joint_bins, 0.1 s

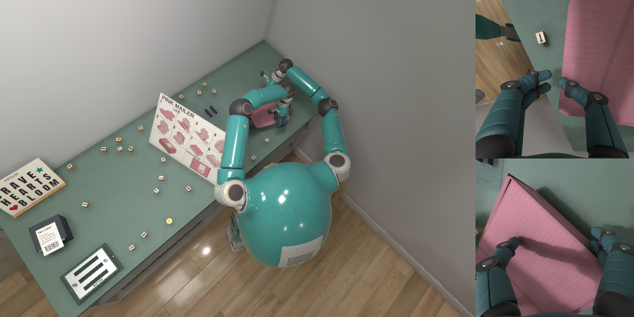R joints 97 45 -58 57 99 -84 75, 641 -126 880, -4 38 -92, 71 -64 -29, 112, tips 0 -65 145, 12 63 147, -12 64 146. L joints 135 14 -102 67 -50 74 74, 441 -149 910, -15 -1 -99, 99 7 -15, 9, tips 0 13 145, 12 -13 146, -12 -13 146. Torso joints 410. Base. Camera -193 411 2133, 36 -22 -91, -27 -95 12

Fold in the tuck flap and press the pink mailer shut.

128 128 128 128 128 128 128 226 128 128 128 128 128 128 128 128 128 126 127 127 131 126 125 130 3 128 125 126 128 129 127 128 130 127 128 128 128 128
